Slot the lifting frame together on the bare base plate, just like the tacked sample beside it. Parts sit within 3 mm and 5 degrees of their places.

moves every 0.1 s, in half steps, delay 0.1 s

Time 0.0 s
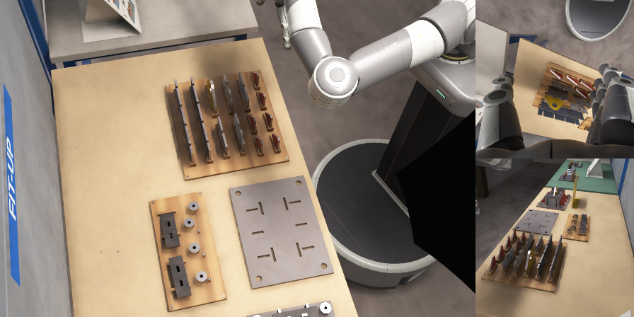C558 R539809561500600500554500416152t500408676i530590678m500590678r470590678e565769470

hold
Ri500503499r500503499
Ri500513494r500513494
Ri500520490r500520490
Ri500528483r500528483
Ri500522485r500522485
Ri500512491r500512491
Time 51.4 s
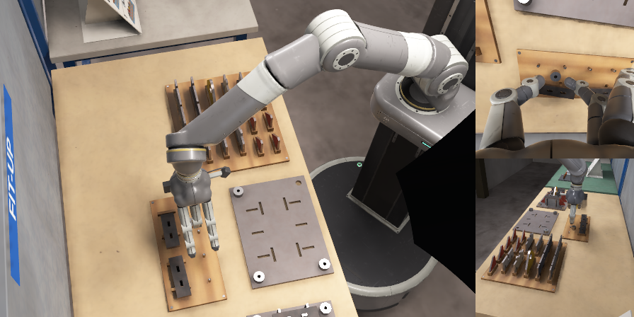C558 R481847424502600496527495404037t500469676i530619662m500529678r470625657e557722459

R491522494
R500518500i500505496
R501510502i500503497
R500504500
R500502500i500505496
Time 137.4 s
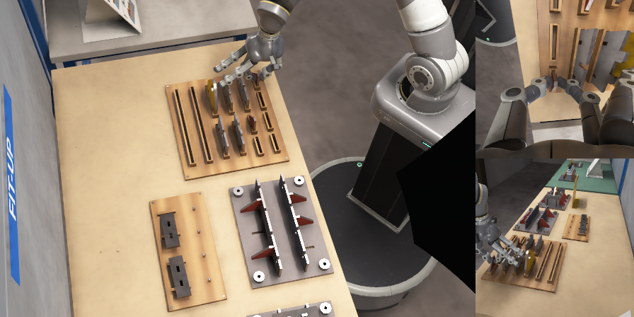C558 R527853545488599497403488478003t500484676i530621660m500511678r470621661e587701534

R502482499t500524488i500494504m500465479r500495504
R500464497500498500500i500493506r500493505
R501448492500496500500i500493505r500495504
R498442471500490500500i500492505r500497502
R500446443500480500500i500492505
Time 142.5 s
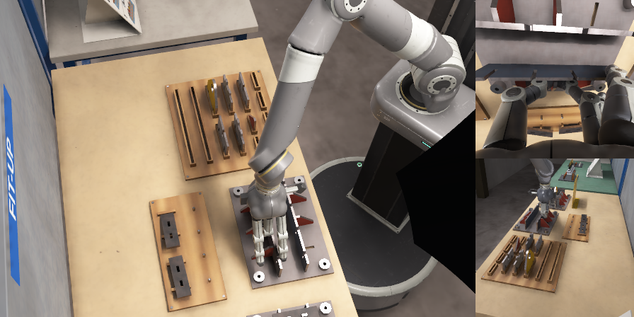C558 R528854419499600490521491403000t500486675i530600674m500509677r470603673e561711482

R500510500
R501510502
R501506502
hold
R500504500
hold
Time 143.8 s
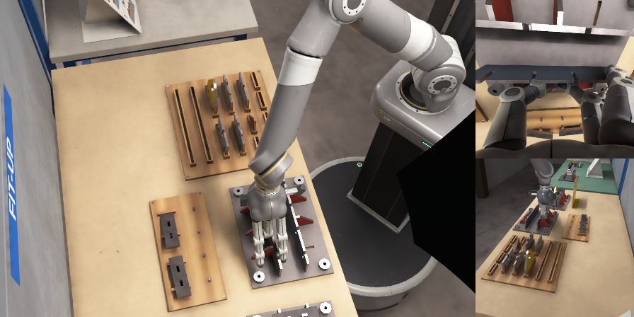C558 R528856419499600490521491403004t500484675i530600675m500511677r470604673e560712481

R501458502r500502499
R501440502t500498500
R499440516502508499500t500500501i500509494m500502500r500509494
R497456537502520499500t500500501i500515490m500502500r500510493
R497472560499532498500t500499501i500516489r500514489
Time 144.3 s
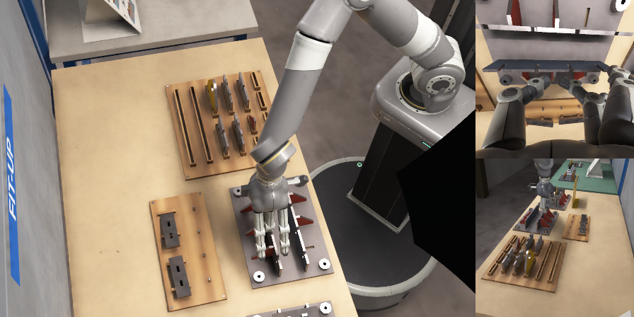C558 R528844420499600491519491402013t500480675i530604672m500516677r470607671e566704486

R495480576499540498500i500513490r500511491
R495484586499544498500i500508493m500501501r500509493
R496488588499546498500i500505496r500509492
R496490588499548498500i500503497r500509492e535478534
R496492588499546498500r500505496e533482530
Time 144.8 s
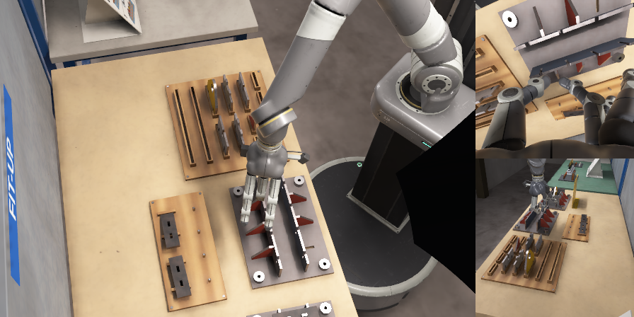C558 R527838441496599490481490402015t500480676i530623658m500518678r470619662e577696495

R496494588500546500500r500505496e531482524
R496496588500546500500i500505496e530484520
R496498588499546498500i500505496e528488517
R496498588500548500500e525490516
R496500588500548500500e520492517
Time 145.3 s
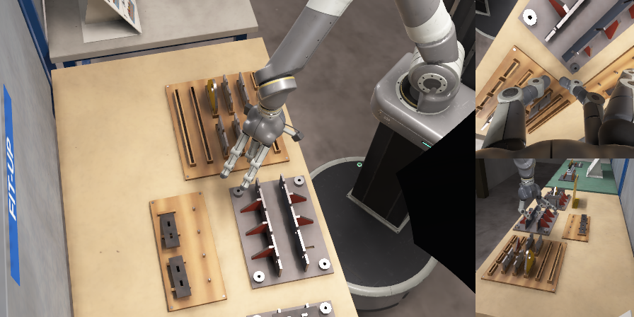C558 R526836466492599491440488421015t500480676i530623659m500519678r470623658e586691502

R496502588500546500500
R496504588500546500500
R495506586500546500500
R495510581500542500500
R497516572500538500500
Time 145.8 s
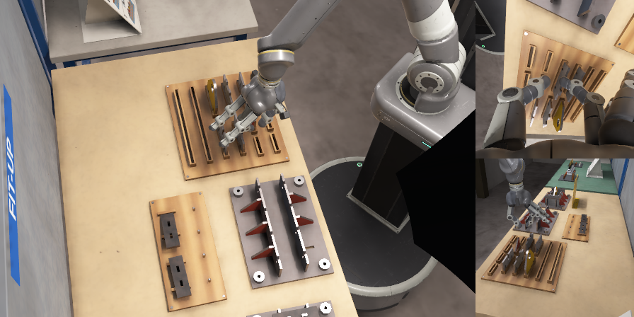C558 R525837490489599495411488456015t500480676i530625657m500519678r470623658e590690507

R498528551500528500500
R499544528500516500500
R500546513
R500538503503502500500
R500524500
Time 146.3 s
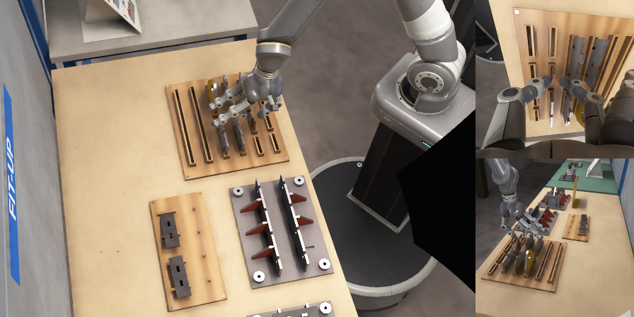C558 R524846503488599496403488477015t500480676i530625657m500518678r470623658e584694511

R502514499
R500508500
hold
hold
hold
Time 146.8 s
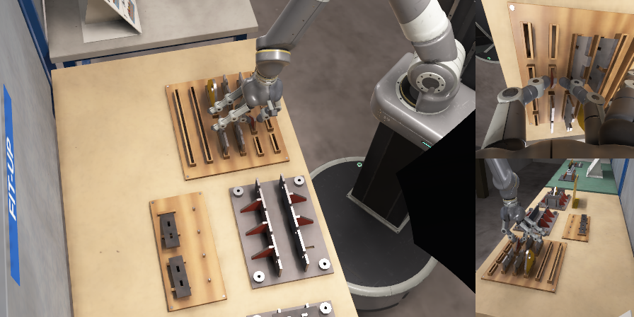C558 R524850503488599497403488477015t500480676i530625657m500518678r470623658e580696509

Rt500501500m500498500
Rt500505500m500494500
R500502500
Rt500505500m500494500
Rt500505500m500494500
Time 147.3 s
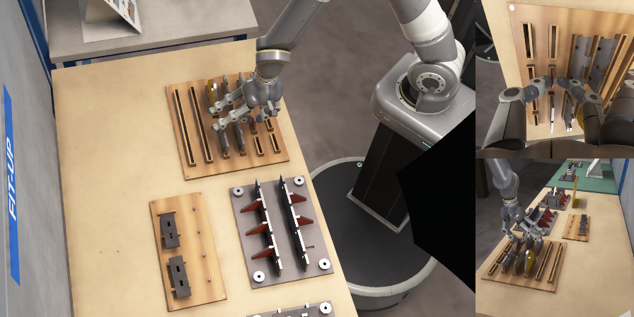C558 R524850503488599497403488477008t500483676i530625657m500514679r470623658e580696509

Rt500505500m500494500
Rt500504499m500493497r500501499
Rt500513494i500497503m500479489r500498502
R500498500t500521488i500493506m500466479r500494505
R500488500t500524487i500492506m500464477r500491507
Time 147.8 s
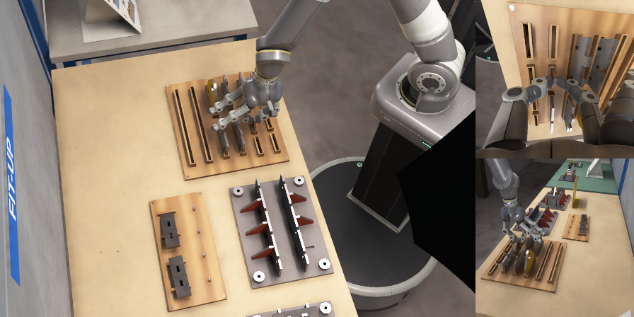C558 R524851503488599497403488477001t500486676i530624657m500510679r470622659e580696509

R502476499t500524487i500492506m500463477r500491507
R504460489500504500500i500492506r500494504
R510448477500510500500i500492505r500497502
R518452454500522500500i500492505
R527462432500532500500i500492505
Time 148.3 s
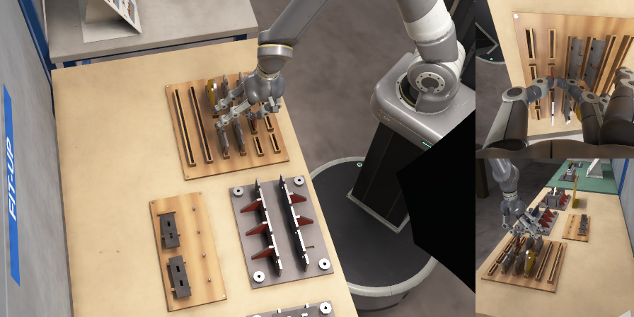C558 R525842500488599498403488481000t500487675i530612667m500510678r470607671e587691507

R532470416500538500500i500492505
R536472411500542500500i500492505r500502498
R537476410502544499500i500493504
R536478408502544499500
R535482407500544500500
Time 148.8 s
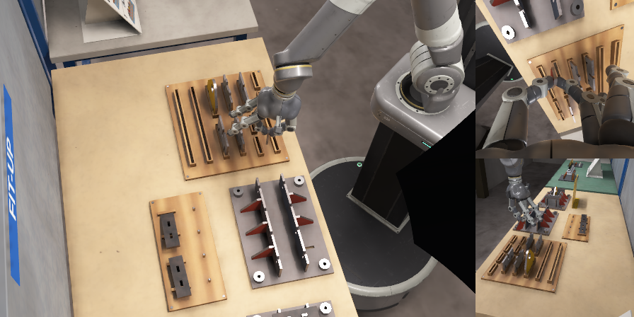C558 R534834478488599503402487518000t500487675i530600674m500510678r470603673e598685490

R536484408500544500500e519496468
R536486408500544500500
R535486407500544500500
R538490407499546498500
R536492408499546498500
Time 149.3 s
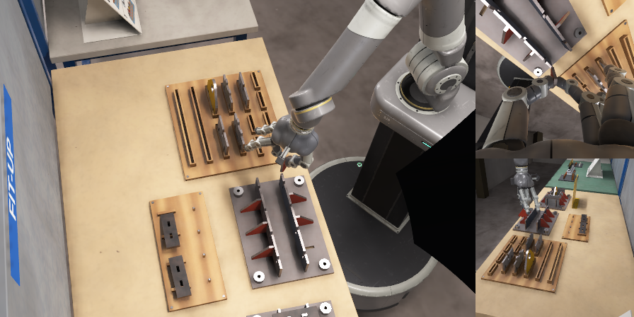C558 R544829452490599509419486557000t500487675i530598675m500510678r470602674e604684479

R536496408500544500500
R535498407500544500500
R537502405499544498500
R536510408499544498500
R534522415499542498500
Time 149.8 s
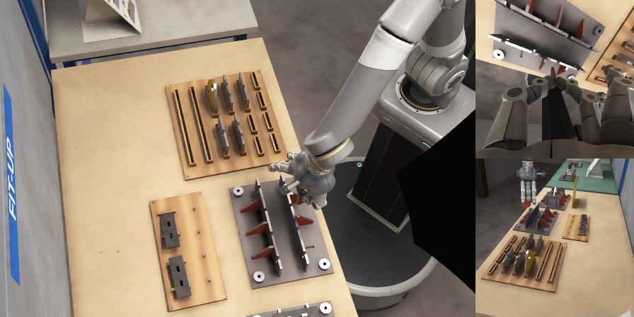C558 R554828427495599513450486586000t500487675i530598675m500510678r470602674e602687467

R531534422499536498500e472530446
R521548442499526498500e467532450
R512556466500516500500e471532454
R505548486498508501500
R503536498
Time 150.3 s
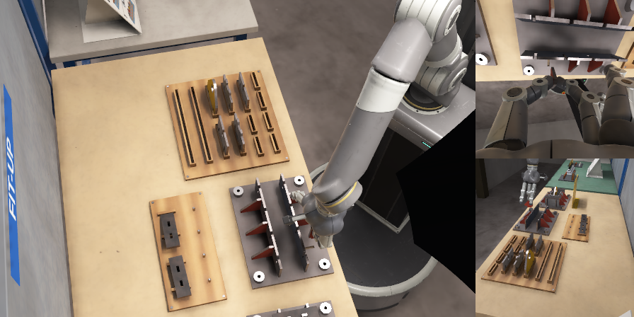C558 R561839408499599515478486596000t500487675i530598675m500510678r470602674e595695452

R501522502
R498512501
R498504501
hold
hold
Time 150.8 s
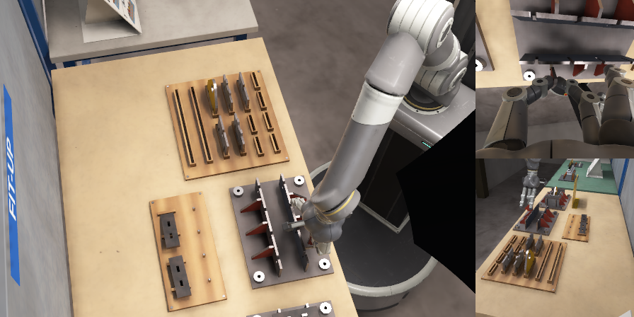C558 R561845408499599514479486597000t500487675i530598675m500510678r470602674e592698449

hold
hold
R497502500
R493504498
R492506499
R492506499
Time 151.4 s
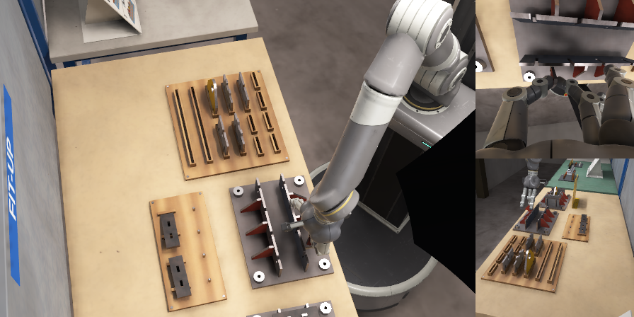C558 R560846408499599514479487597000t500487675i530598675m500510678r470602674e592698449

R492506499
R492506499
R492506499
R494506499
R494506499
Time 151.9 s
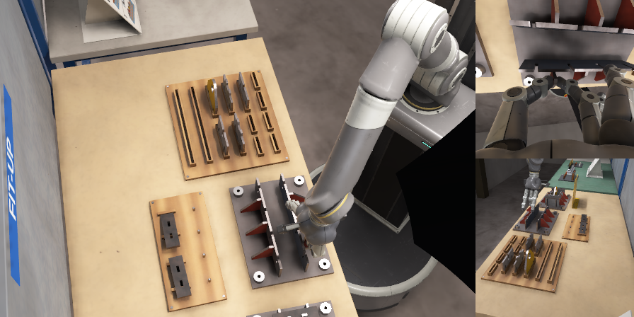C558 R558848407499599514479487597000t500487675i530598675m500510678r470602674e590700448

R494506499
R496508501
R498510501
R500510500
R502508499
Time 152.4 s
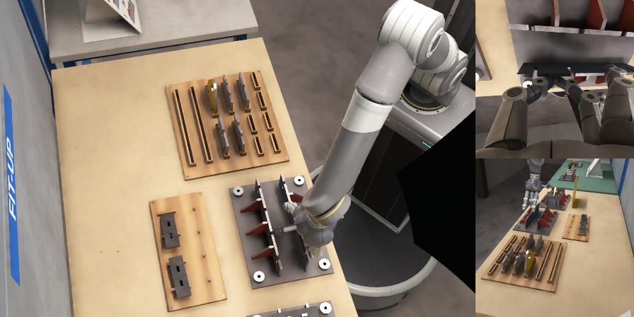C558 R557851407499599514479486597000t500487675i530598675m500510678r470602674e589701446

R500508500
R500510500
R500510500
R500508500
R500504500
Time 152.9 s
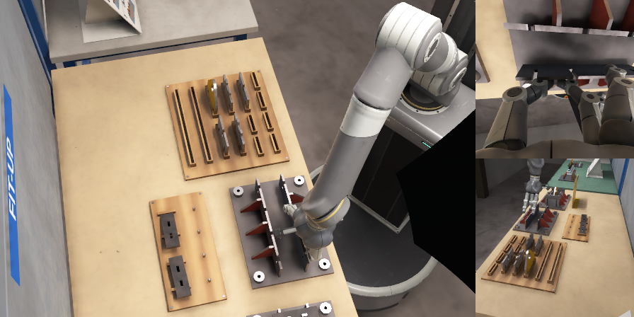C558 R557853407499599514479487597000t500487675i530598675m500510678r470602674e588703445

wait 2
Rt500512495m500480491r500503498
R500500500t500499500m500499500r500501500
Rt500498500m500501500
R500496500t500498500m500502500
R500484500t500497499m500503499
R500470503t500494500i500508496m500507499r500507496
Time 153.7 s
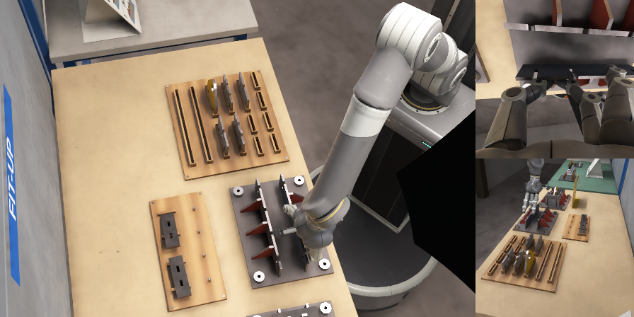C558 R557853407499599514479487597004t500485676i530598675m500512679r470602674e588703445

R497456510499496498500t500494500i500516491r500513491
R493448520499492498500t500496500i500516490m500504500r500511492
R485458546500484500500t500499500i500511492r500510493
R478474571500474500500i500505496r500512491
R471484592500468500500i500506495r500510492e503474560
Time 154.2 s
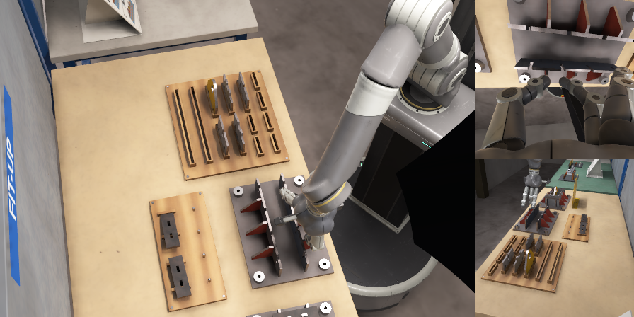C558 R555842413498599513472487595016t500479675i530612667m500518678r470614666e592696453

R467486602500464500500i500507495e503476565
R468488604500462500500i500513489r500503497e505478561
R468492604501462502500
R466494605501464502500i500508493
R466494605500464500500i500504496r500504497
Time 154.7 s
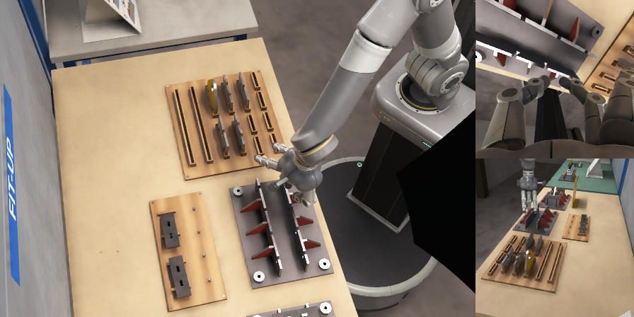C558 R547838440494599511441488580015t500480675i530621660m500518678r470622659e594689470

R468494604500462500500
R468496604503462500500i500503497r500503497
R466498605503462500500i500503497
R466498605500462500500
R466500605500464500500
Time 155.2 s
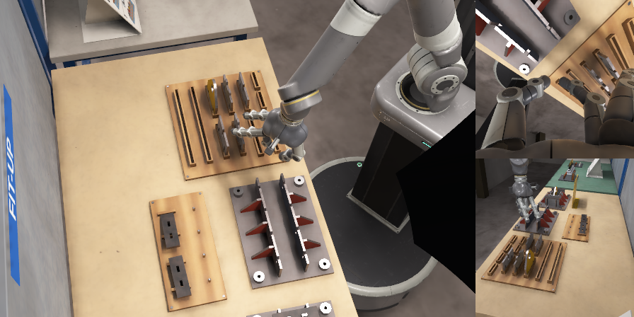C558 R537837469490599508416487554015t500480675i530622660m500518678r470625657e595686485

R467500607500464500500e492504563
R466500605500462500500i500503497e491508569
R464502609501460502500e491510569
R466502608501462502500
R468504604500462500500i500503497
